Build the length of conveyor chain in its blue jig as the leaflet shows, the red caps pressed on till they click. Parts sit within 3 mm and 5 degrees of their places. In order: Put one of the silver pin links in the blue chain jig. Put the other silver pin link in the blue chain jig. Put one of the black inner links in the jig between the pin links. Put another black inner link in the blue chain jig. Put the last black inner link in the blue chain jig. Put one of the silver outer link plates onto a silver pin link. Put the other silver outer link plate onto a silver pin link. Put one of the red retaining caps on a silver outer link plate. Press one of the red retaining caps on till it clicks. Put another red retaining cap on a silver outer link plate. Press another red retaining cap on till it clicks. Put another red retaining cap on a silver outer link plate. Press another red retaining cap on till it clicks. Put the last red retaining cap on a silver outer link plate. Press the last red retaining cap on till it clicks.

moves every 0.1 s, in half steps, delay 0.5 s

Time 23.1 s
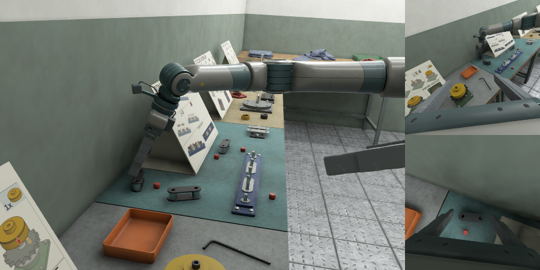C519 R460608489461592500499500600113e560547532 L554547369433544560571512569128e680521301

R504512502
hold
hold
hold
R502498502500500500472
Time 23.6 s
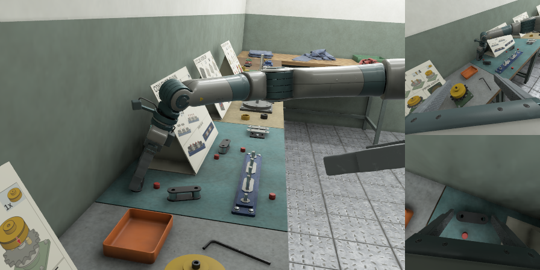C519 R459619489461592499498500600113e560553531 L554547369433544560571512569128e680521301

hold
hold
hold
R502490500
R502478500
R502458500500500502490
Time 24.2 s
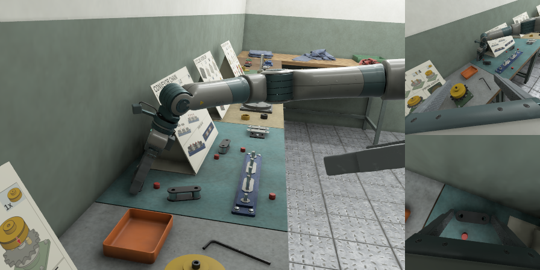C519 R460621489461592499498500600108e560553531 L554547369433544560571512569128e680521301

R504438502
R506424503
R508418503
R514418505498502500500
R529422505498504498500
R549428510500506500500
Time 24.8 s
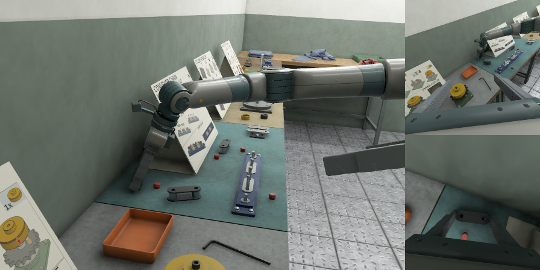C519 R459618488461592499498500600093e560552531 L554547369433544560571512569128e680521301

R576442515500506500500
R600460521500508500500
R621478525500508498500
R633490526500510498500
R637496528500510498500
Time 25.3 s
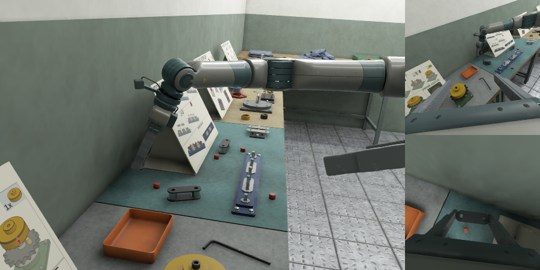C519 R461602489461592499499500600093e560544535 L554547369433544560571512569128e680521301

R639498527500510498500
R639500527500510498500e535498577
R641500527500510498500
R641500527500510496500
R639498527500510496500
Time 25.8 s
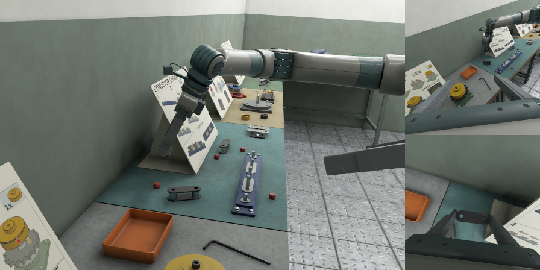C519 R484594493460592502505500600093e567540558 L554547370433544560571512569128e680521301

R639498527500510498500
R633502526500510498500
R623508525500508498500
R598520519500506498500e518508524
R570536514500506498500
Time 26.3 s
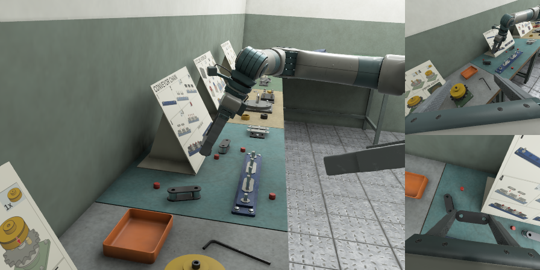C519 R510595498460592505512500599093e573540571 L554547369433544560571512569128e680521301

R541542508
R518538504
R508526503
hold
hold
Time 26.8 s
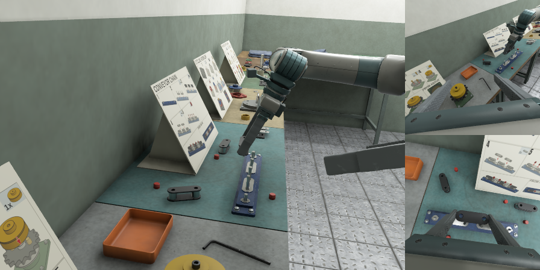C519 R536596503461592507518500598093e579541581 L554547370433544560571512569128e679522301

R504498500
hold
hold
hold
R502498502
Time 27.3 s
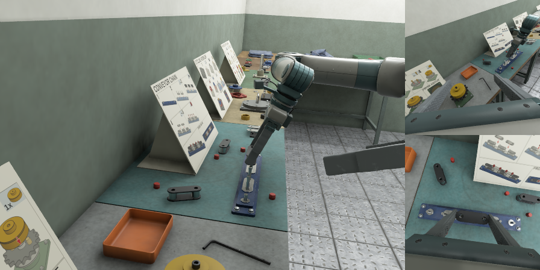C519 R541603504462592508520500598093e581546582 L554547369433544560571512569128e679522301

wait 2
R502502502
R502506502
R502510502
R502514502
R502524500
R502532500
R504536502
R502536502
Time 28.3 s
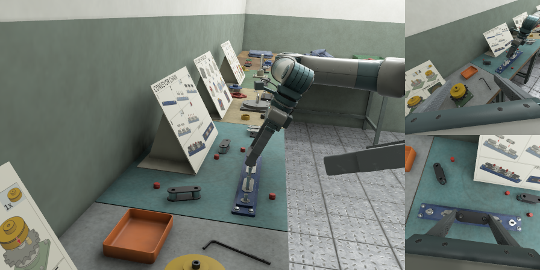C519 R541604504462592508520500598093e581546582 L554547369433544560571512569128e679522301

R504532502
R502524502
R504518502
R502510502
hold
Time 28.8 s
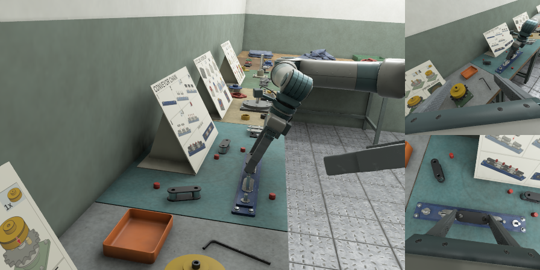C519 R541610504462592508520500598093e581551582 L554547369433544560571512569128e679522301

hold
R502498500
hold
hold
R502498502500500500500
